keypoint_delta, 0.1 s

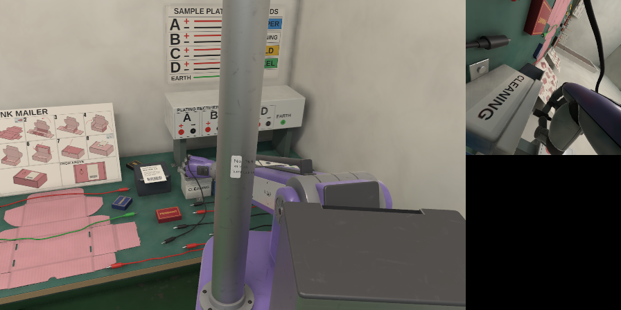R -122 708 1246, -38 20 90, -93 -7 -37, 0, tips 17 37 105, 19 56 103, 7 33 70, -8 28 64, -17 31 56. Base. Camera 819, 3 47 88, 100 -5 0

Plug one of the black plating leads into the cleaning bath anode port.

R499499502505502500497503497t504520485i504484487m500500501r500500499l501500501
